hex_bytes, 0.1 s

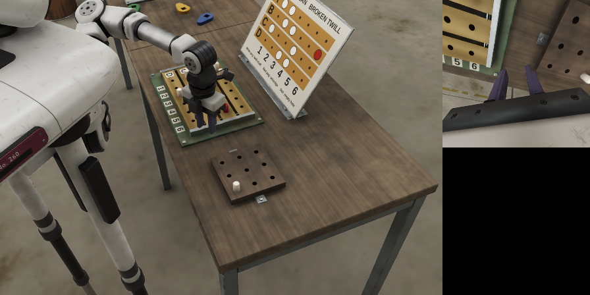R -81 771 846, -1 100 0, 78 1 -63, 33. Base. Camera 1722, -4 71 70, 100 5 0

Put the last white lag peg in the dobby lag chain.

77990B7FF800800800B33800800800
